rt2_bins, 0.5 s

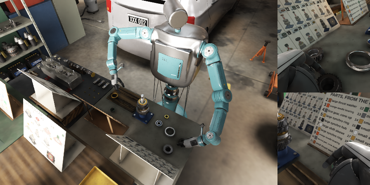R 402 -279 132, -12 48 -87, 97 24 0, 40, tips 15 9 124, 15 85 126, 6 43 74. L 498 324 20, -26 -42 -87, -85 52 0, 45, tips 15 -6 125, 15 -88 126, 6 -43 74. Base. Camera 1075 396 1105, -54 -40 -74, -56 83 -4

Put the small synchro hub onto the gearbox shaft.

0 128 128 128 128 128 128 150 128 128 128 128 128 128 128 128 128 128 128 129 128 128 128 165 128 122 128 128 136 128 128 128 128 128 128 128
